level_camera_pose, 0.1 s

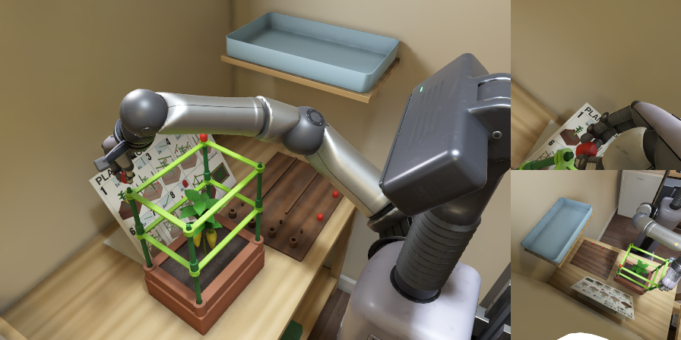R -243 489 554, 0 100 0, -74 0 68, 10, tips 12 26 104, 20 48 105, 5 50 105, -9 36 47. Base. Camera 1657, 1 65 76, 100 -1 0
R439622389500600500426500568010t500500500i500500500m500500500r500500500 B500500500

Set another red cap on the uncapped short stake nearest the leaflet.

R440622389500600500426500568000t500509497i499496499m500494497r500500501
